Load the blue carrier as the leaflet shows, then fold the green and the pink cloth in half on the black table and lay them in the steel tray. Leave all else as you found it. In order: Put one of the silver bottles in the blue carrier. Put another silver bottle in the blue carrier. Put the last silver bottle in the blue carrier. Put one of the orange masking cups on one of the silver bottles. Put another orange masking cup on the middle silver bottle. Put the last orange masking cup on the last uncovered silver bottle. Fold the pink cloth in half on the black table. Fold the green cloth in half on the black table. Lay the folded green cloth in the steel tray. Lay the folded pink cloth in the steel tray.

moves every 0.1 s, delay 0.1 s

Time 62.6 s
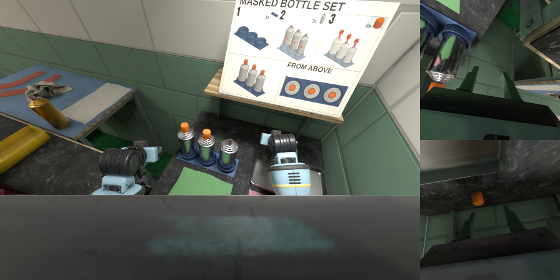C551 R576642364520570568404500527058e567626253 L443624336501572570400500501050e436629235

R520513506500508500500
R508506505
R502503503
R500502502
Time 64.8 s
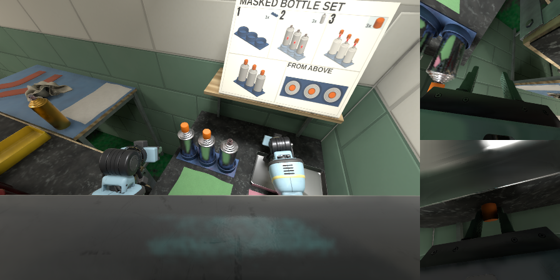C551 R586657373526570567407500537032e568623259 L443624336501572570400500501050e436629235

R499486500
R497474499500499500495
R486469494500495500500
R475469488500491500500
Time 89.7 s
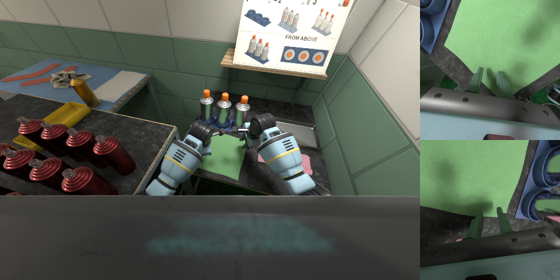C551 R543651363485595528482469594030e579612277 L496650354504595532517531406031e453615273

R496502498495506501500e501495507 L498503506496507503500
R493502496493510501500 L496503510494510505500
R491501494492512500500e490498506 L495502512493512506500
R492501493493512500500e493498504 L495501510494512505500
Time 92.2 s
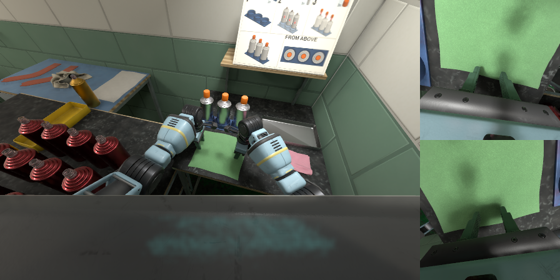C551 R535656352492599509531494595044e573613278 L490656366512599502469505405045e453596294

R507506494495501502500 L505507497496501501500
R507509494495501501500 L505509497496501502500
R503510497 L503508498
R500508499 L501507500
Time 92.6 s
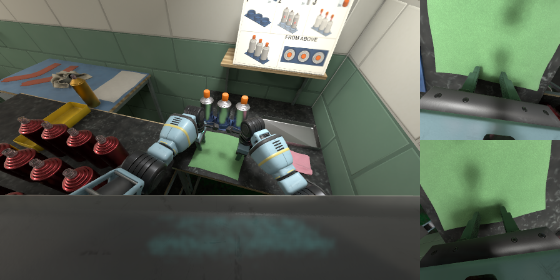C551 R537658350490599504532500595044e573613278 L491658365510599497468501405045e456593296

R499505500 L500505500
R499504500
L500503500
hold
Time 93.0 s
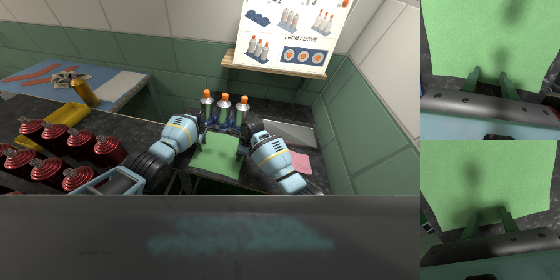C551 R537660350490599503532500595044e573613278 L492660365510599497468500405045e457592297

R499503500500500500490 L500503500499500500490
hold
hold
R500502501
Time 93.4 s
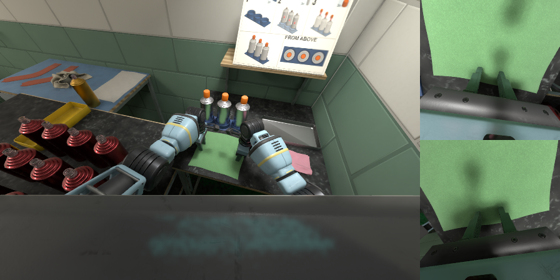C551 R537660350490600503532500595035e573613278 L492660365510599497468500405035e457591298

R500502501500501501492 L500503499500500500492
hold
R500502501500500500497 L500503499500500499497
hold
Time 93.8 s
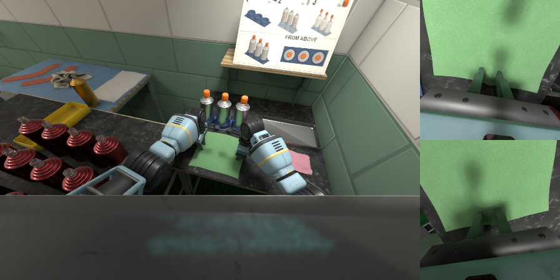C551 R537660350490599503532501595027e573613278 L492660365510600497468500405028e457591297

R500503500500500500493 L500503500499500500493
hold
L500502500500500500497
hold
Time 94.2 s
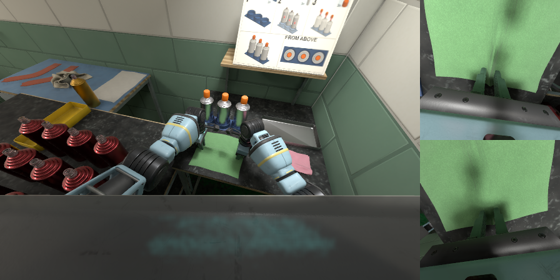C551 R537660350490599503532501595018e573613278 L492660365510599496468500405019e457591298

R500503500500500500491 L500503500500500500493
hold
hold
R501503501
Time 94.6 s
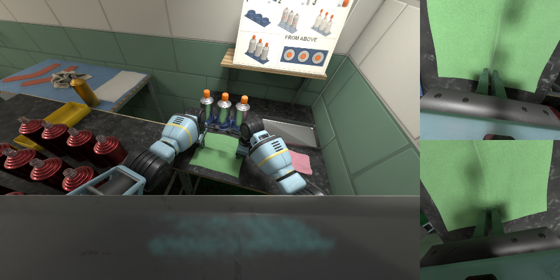C551 R537660350490599503532501595010e573613278 L492660365510599497468500405009e457591297

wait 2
R501502501500500500495 L499502499500500500495
R501499501501500500495 L499500500
R502489502505501498495 L500489502504500498500
R503477503509501496500 L500476504508500497500
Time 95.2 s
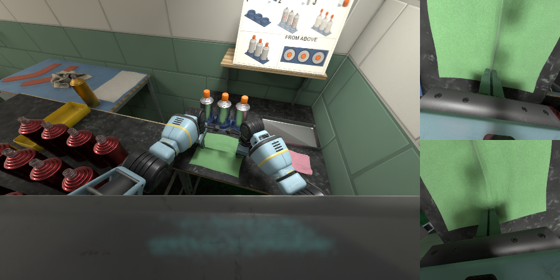C551 R537659349490599504532499595002e573613277 L492659365510599498468501405003e457592296

R503467505511500496500 L499466505511499496500
R504459510514500495500 L501458510514499495500
R507454517516500494500 L504453518516500495500
R510453525516500494500e510489513 L507452527516500495500
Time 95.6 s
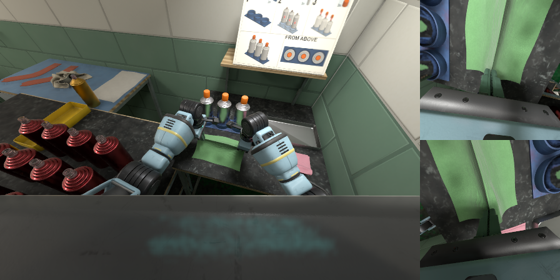C551 R538643353497597523532479593002e576614276 L493643369517597516469521407003e451600291

R512459533515500495500e509485518 L509458535515500495500
R515469541514500495500e506484518 L512470542515500496500
R514485537512500495500e504489512 L511487538513499497500
R507509517507500497500 L504509517507499498500
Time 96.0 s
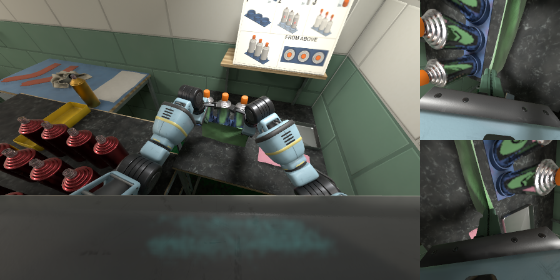C551 R543627368503589545529456585002e579608283 L498627384524590537471543414003e451596295

R500528495 L496526494
R494532480498500500500 L491531479498500501500
R491531472496501501500 L489530472497500502500
R491532469495501501500 L488531470496500502500
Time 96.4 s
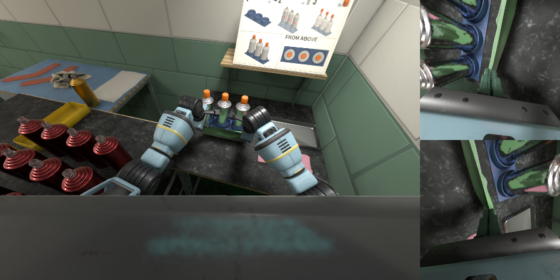C551 R542637365504589546528455584002e580611279 L497637380525589538472544415003e451600292

R491534468494500501500e502513479 L488532470495500502500e487522479
R490533469494500502500 L488531470495500502500e487519480
R491532470495500502500 L488530471495500502500e489518479
R492529472496500501500 L490527473496500502500e491516481
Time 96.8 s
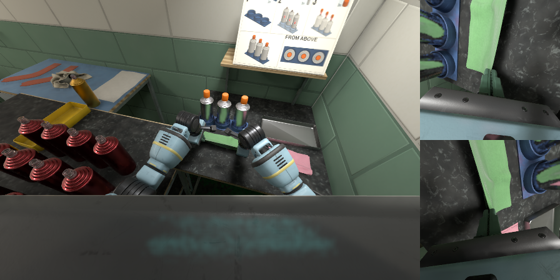C551 R538650352502592540530462587002e580617270 L493650367523592532470538412003e446610283

R493522477496500500528 L491521478497499502528
R496511484 L493510485
R497503490 L496502491499500501500
R498500493498500501500 L498499494498500501500
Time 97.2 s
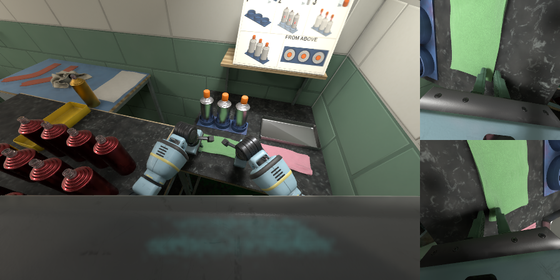C551 R536657344502593537530465589030e579620263 L490657359521593529470534411025e443615275

R498498495495500502500 L499497496495500501500
R498497497491500503500 L500496497491500502500
R499497499489500504500 L500496499489500504500
R500497499489500503500 L500497499490500504500
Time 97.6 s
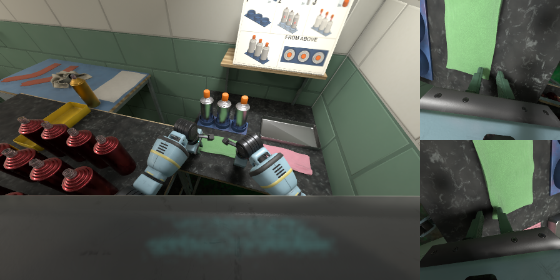C551 R535656342498596528531474591030e578620264 L489655357518596520470525408031e444614277

R500497500492500502500 L500498499492500502500
R499500500 L499500499496500501500
R499502500499500501500 L500501500
L501502500
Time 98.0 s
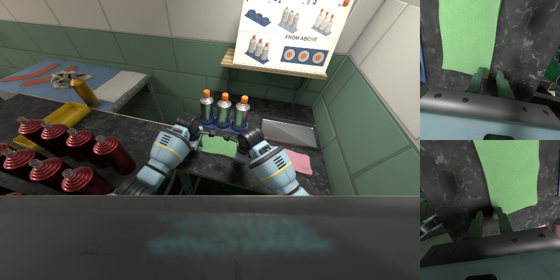C551 R535655342496598519532484593030e576618268 L489655357515598511469515406031e446610282

hold
hold
R500501500
hold
L500501500
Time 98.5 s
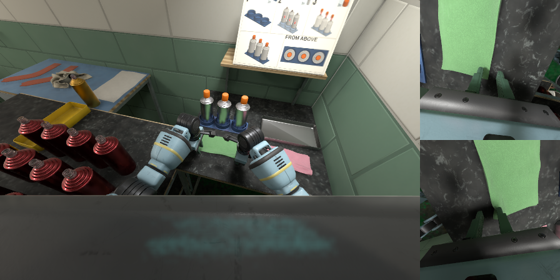C551 R535655342495598518532484593030e576619268 L489655357515598511469515406031e446610282

R501501502499500500496 L500502501499500501496
R502503506496499501500 L500504503496499502500
R503505508494497502500 L501505505494498502500
R503506508493497502500 L501506506493498502500
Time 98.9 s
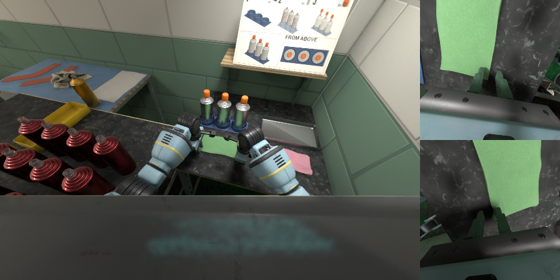C551 R535656343494599516531487594026e576618269 L489656358514599509469513406027e448608284

R502507507495498502500 L501505504495498502500
R500507504 L501505502
R500508500499500500500 L500506500
R500506499 L500505500
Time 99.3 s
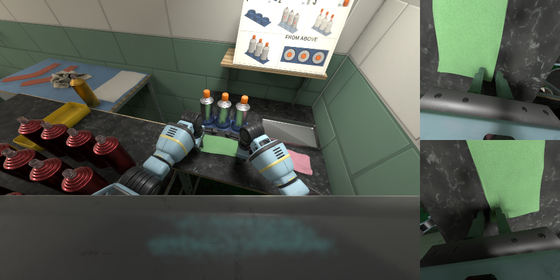C551 R536659346491599509528494596026e575616273 L490658359511599502471505404027e451603288

L501504500
R501500500 L501503501
R500501500 L500504500
R500502500
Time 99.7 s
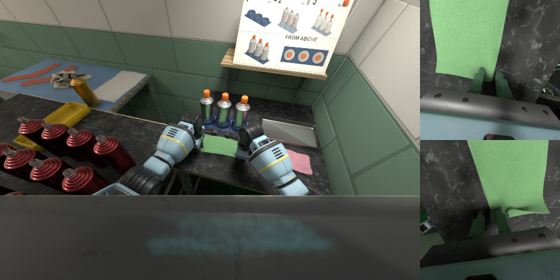C551 R536660346492599508528495596026e574616273 L490660360511599502472505404026e451603289

R500503501500500500494 L501503500499500500494
R501503502 L501503502
R501503503500500500492 L501503503499500499488
R501503503 L501503503
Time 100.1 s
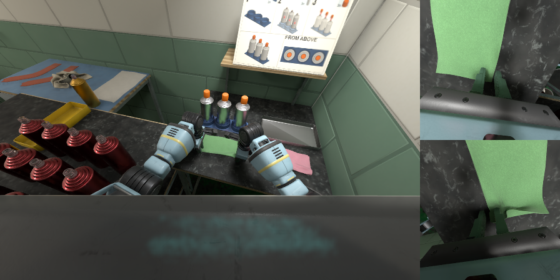C551 R536660347492599509528494596020e574616274 L490660360511599502472505404020e452603289

R501503503499500500495 L501503503500500500494
R501502504 L500502503
R501502503 L500502504
hold
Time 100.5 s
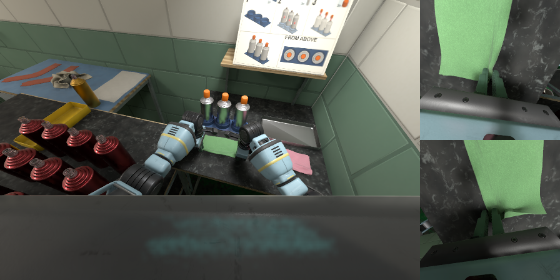C551 R536660348492599508528495596009e574615275 L490660361512599502471505404011e452602290

hold
hold
R501502502500500500495 L499501502500500500495
R501500502501500500495 L499500502500500500495
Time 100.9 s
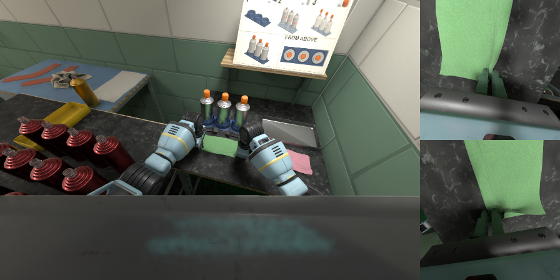C551 R536660348492599508528495596009e574615275 L491660361512599502471505404011e452601291

R501496503503500499500 L499496503503500500500
R501493504505501498500 L499492504506500499500
R501491504506501498500 L498491503506500499500
R501492503505500499500 L499492502505500499500
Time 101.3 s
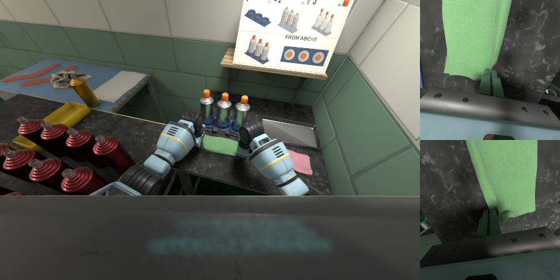C551 R536658348493599512529491595002e574615274 L490658362513599506471509405003e451603289

R500495502
R500499500501500500500
R500500500
L500500500
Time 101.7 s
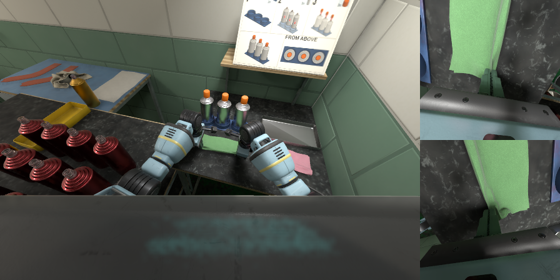C551 R537656349494598516529486595002e575616273 L490655363513599510471514405003e450605287

R500498500501500499500 L501497501501500499500
R501487502505500498500 L502486503505500498500
R502473504510500497500 L502474504510500497500
R504463506513500496500 L504464506513500496500
